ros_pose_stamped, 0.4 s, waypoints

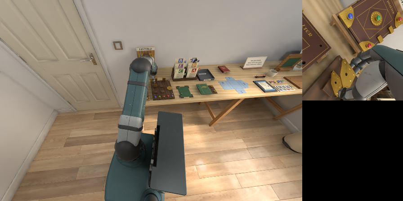R 32 -684 102, -22 1 -98, 25 -96 -6, 46, tips 16 15 125, 24 77 125, 6 76 125. Base. Head -82 52. Camera -51 99 774, 9 -61 -79, -99 -14 0
pose: {position: {x: 0.0315, y: -0.6837, z: 0.1018}, orientation: {x: -0.985, y: -0.131, z: 0.110, w: 0.018}}
gripper: {position: 0.0464}
thumb: {thumb_x: 0.0158, thumb_y: 0.0150, thumb_z: 0.1246}
index: {index_x: 0.0244, index_y: 0.0770, index_z: 0.1251}
middle: {middle_x: 0.0063, middle_y: 0.0758, middle_z: 0.1252}
base: {forward: 0.0000, left: 0.0000, turn_left: 0.000}
head: {pan: -1.430, tilt: 0.906}

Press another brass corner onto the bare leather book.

pose: {position: {x: 0.1077, y: -0.6974, z: 0.0913}, orientation: {x: -0.983, y: -0.158, z: 0.087, w: 0.044}}
gripper: {position: 0.0318}
thumb: {thumb_x: 0.0168, thumb_y: 0.0261, thumb_z: 0.1235}
index: {index_x: 0.0238, index_y: 0.0710, index_z: 0.1244}
middle: {middle_x: 0.0062, middle_y: 0.0710, middle_z: 0.1242}
base: {forward: -0.0001, left: 0.0000, turn_left: 0.001}
head: {pan: -1.428, tilt: 0.906}
